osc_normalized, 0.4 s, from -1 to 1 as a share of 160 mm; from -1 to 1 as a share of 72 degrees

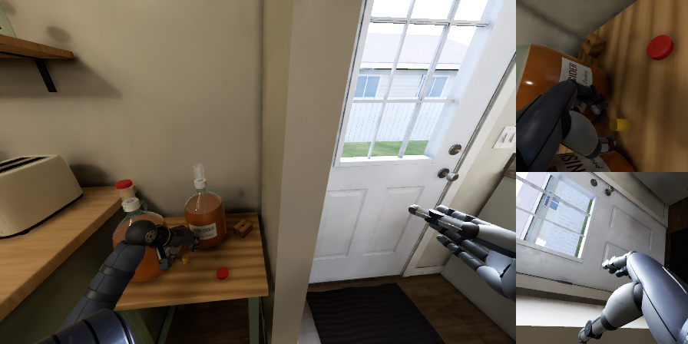R 490 -59 1131, 53 85 1, 80 -49 -33, 96, tips 15 -12 123, 21 106 124, 4 106 125, -13 107 122, -28 104 102. L 351 534 780, 5 29 -96, -98 18 0, 43, tips 14 -18 124, 24 -76 125, 6 -76 125, -10 -41 66, -22 -39 60. Base. Camera 126 52 1316, 75 51 -42, 56 -83 0

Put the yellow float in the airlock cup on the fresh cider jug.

[0.000, 0.000, 0.000, 0.000, 0.000, 0.000, -1.00, 0.000, 0.000, 0.000, 0.000, 0.000, 0.000, 0.000, 0.000, 0.000, 0.000, 0.000, 0.000, 0.000, 0.000, 0.000, -0.003, 0.011, -0.131, 0.000, 0.000, 0.000, 0.10, 0.000, 0.000, 0.000, 0.000, 0.000, 0.000, 0.000, 0.000, 0.000, 0.000, 0.000, 0.000, 0.000, 0.000, 0.000, 0.000, 0.000, 0.000]
